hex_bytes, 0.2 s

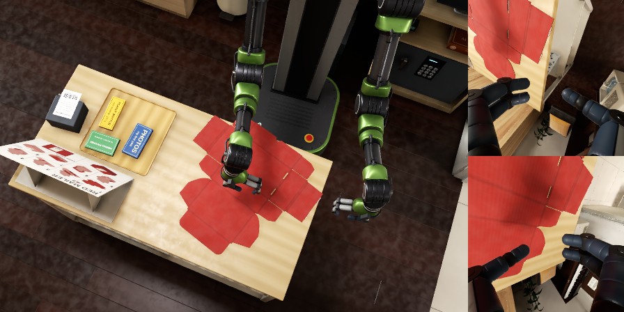R 73 1638 431, 45 85 -27, 86 -49 -13, 45, tips 0 -32 129, 12 30 130, -12 30 130. L 402 1637 346, -52 85 -2, 82 49 -30, 45, tips 0 31 129, 12 -30 130, -12 -30 130. Base. Camera 2548, 1 95 32, 100 -1 0

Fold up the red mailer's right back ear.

8047FE7FB800800800A408008008008008008008008008008037FA7FE800800800A428008008008008008008008008007E28317BD
